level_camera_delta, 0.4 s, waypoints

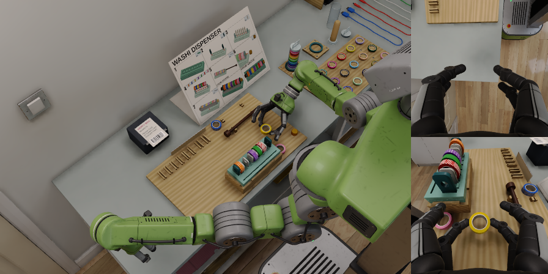R 163 1395 922, -59 59 -55, -68 0 73, 99, tips 18 -69 146, 18 45 147, -18 26 147, -18 -27 147. L -253 1255 434, 12 97 23, 68 9 -73, 49, tips 18 33 146, 18 -33 147, -18 -66 146, -18 46 147. Base. Camera 1462, -4 84 54, 100 5 0

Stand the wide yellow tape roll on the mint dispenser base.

R493433484527499471501t500500500i500500500m500487497r500512497 L500500500500500500499t500500500i500499500r500501500 B501499500
